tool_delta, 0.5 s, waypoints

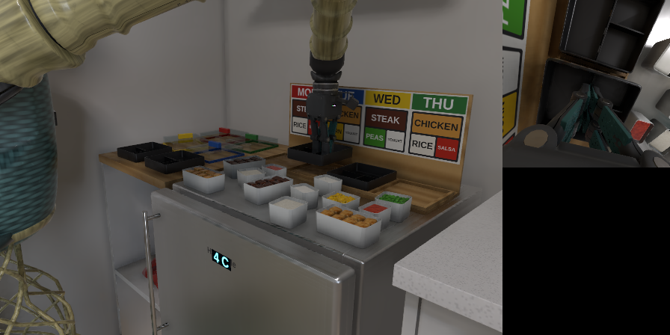R 184 247 1026, 0 100 0, -73 0 -68, 2. Base. Camera 315, 0 27 96, 100 1 0

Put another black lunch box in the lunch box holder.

R500499504500500500498 B500500500
